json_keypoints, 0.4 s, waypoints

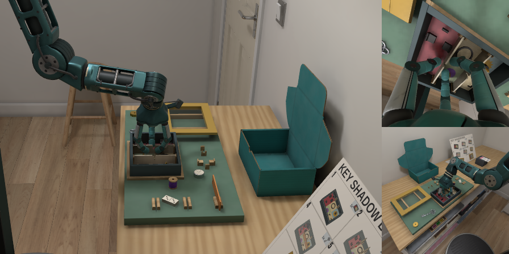R 415 120 55, -1 6 -100, 26 -96 -6, 21, tips 0 -19 152, 16 9 152, -16 9 153. Base. Camera 717 -1176 803, -13 88 -45, 98 17 5
{"arm": {"points": [416.1, 112.1, 174.6, 410.1, 139.3, 56.1, 420.8, 99.7, 53.6], "thumb": [0.0, -18.7, 152.4], "index": [16.4, 9.5, 152.5], "middle": [-16.4, 9.5, 152.7]}, "base": [0.0, 0.0, 0.000]}

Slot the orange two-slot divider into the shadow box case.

{"arm": {"points": [415.7, 111.3, 184.5, 410.4, 139.0, 66.1, 420.9, 100.3, 63.4], "thumb": [0.0, -18.9, 152.3], "index": [15.6, 9.4, 152.6], "middle": [-16.2, 9.1, 152.8]}, "base": [-0.1, 0.0, 0.000]}
